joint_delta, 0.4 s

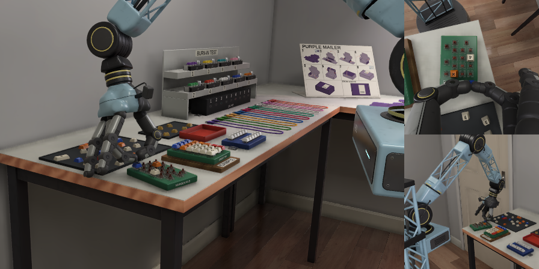R joints 22 44 22 102 -6 57 -57, 641 -16 33, -32 20 -93, 54 84 -1, 0, tips 0 -13 157, 30 107 170, 0 9 159, -30 106 170. Torso joints 454. Camera 286 900 340, 21 -95 -24, -97 -23 4

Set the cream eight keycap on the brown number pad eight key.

R523499479472560500577518t500491502i500518486m500511501r500517488
